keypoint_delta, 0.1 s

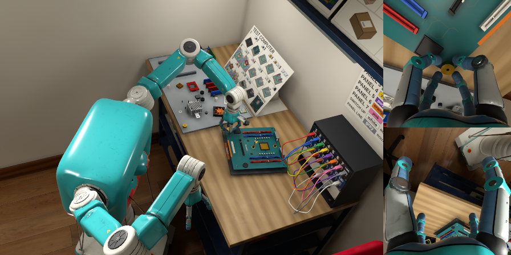R 47 1085 633, 0 100 -1, -3 1 100, 126, tips 0 -73 123, 72 0 123, 0 72 123, -72 0 123. L 250 1278 1178, 0 100 -1, -1 -1 -100, 29, tips 0 21 123, 21 0 123, 0 -21 123, -21 0 123. Base. Camera 1326, 4 73 68, 100 -5 0

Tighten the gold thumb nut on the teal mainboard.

R500500500r500500500 L499499500525501501477501499t500499500i500500500m500500499r500500500 B500500500
